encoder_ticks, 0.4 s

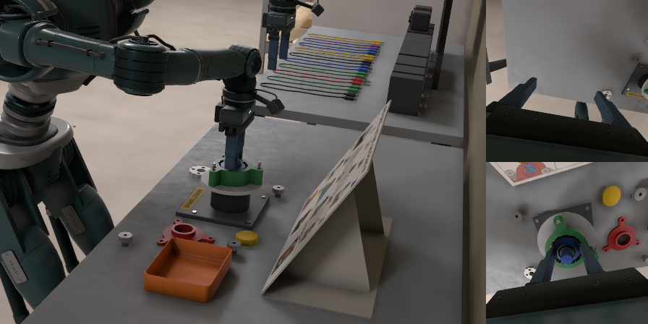R joints 91 20 -98 94 -89 83 -107, 449 -35 937, -1 0 -100, 1 -100 0, 48. L joints 113 66 -102 101 -79 97 -145, 440 352 1062, 0 0 -100, 0 -100 0, 110. Torso joints 404. Base. Camera 841 -1533 1540, -22 90 -37, 96 27 8
3089,2272,935,3113,1038,2992,831,48,3329,2800,888,3197,1144,3151,395,110,404,0,0,2048

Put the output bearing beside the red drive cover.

3089,2272,935,3113,1038,2991,831,28,3329,2800,888,3197,1144,3151,395,110,404,0,0,2048
